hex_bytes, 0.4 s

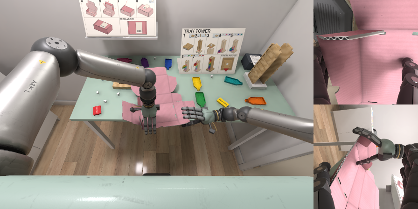R 147 619 321, -99 14 -6, -14 -99 -1, 126, tips 0 -76 145, 23 74 147, 0 74 147, -23 73 147. L -40 679 347, 1 99 -10, -6 10 99, 126, tips 0 77 145, 23 -76 146, 0 -74 146, -23 -74 146. Base. Head 0 56. Camera 1504, 0 83 56, 100 0 0

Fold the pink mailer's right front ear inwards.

7D780281A80080080000080080080080080080080080080080080080081B8267F98008008001198007F380180081A804800800800800800800800800800800800
